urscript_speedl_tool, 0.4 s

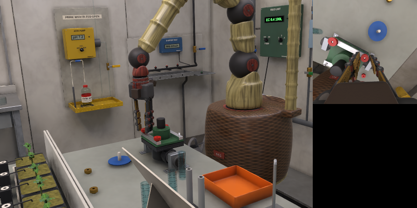R -70 377 1234, 1 100 0, -85 0 53, 34. Camera 513, -1 23 97, 100 5 0

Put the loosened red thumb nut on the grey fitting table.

speedl(in_tool([-0.001, -0.001, -0.001, 0.01, 0.00, 2.24]), a=5)
rq_move(189)
